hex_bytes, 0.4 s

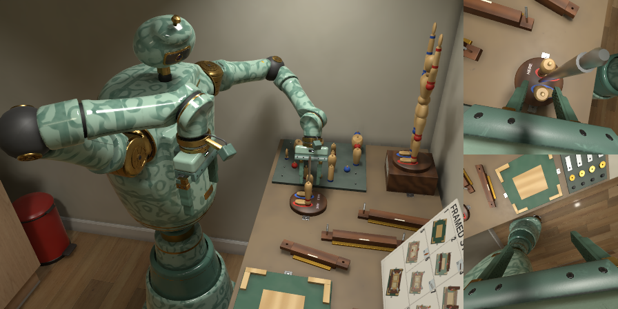R -106 546 702, 0 100 0, -39 0 -92, 110. L 211 863 1142, -11 89 -45, -98 -1 22, 46. Base. Camera 953, -4 54 84, 100 7 0

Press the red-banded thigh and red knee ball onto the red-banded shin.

80080080080080080000085880D7637F880380A940800800800
